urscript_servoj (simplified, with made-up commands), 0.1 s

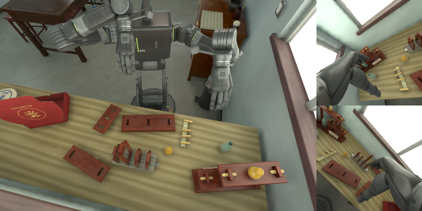R joints 123 28 -68 111 -88 110 -97, 365 -65 446, 0 0 -100, 100 0 0, 96, tips 15 -12 123, 21 106 124, 4 106 125, -13 107 122, -28 104 102. L joints 95 42 -46 90 63 -108 34, 534 267 410, 0 0 -100, -100 0 0, 96, tips 15 12 123, 21 -106 124, 4 -106 125, -13 -107 122, -28 -104 102. Torso joints 287. Base. Camera 893 34 947, -51 2 -86, 4 100 -1
right: servoj([2.1554, 0.4894, -1.1846, 1.9434, -1.5343, 1.9175, -1.6998])
right: rq_move(0)
right: set_thumb([0.015, -0.012, 0.123])
right: set_index([0.021, 0.106, 0.124])
right: set_middle([0.004, 0.106, 0.125])
right: set_ring([-0.013, 0.107, 0.122])
right: set_little([-0.028, 0.104, 0.102])
left: servoj([1.6530, 0.7243, -0.7972, 1.5748, 1.1048, -1.8809, 0.5999])
left: rq_move(0)
left: set_thumb([0.015, 0.012, 0.123])
left: set_index([0.021, -0.106, 0.124])
left: set_middle([0.004, -0.106, 0.125])
left: set_ring([-0.013, -0.107, 0.122])
left: set_little([-0.028, -0.104, 0.102])
set_torso([0.287])
set_base([0.000, 0.000, 0.0000])

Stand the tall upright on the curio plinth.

right: servoj([2.1568, 0.4916, -1.1825, 1.9473, -1.5319, 1.9184, -1.6976])
left: servoj([1.6541, 0.7248, -0.7965, 1.5796, 1.1055, -1.8835, 0.6032])
set_base([0.032, 0.014, -0.0120])
